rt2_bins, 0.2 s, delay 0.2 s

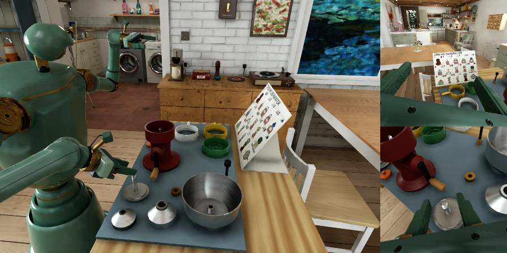R 470 -210 137, 54 57 -61, 72 -69 0, 45. L 386 463 449, 97 -23 -7, -24 -94 -22, 110. Base. Camera 720 -783 593, -8 89 -45, 100 9 1

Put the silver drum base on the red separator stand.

0 133 134 115 128 128 128 151 128 128 128 128 128 128 0 128 128 128
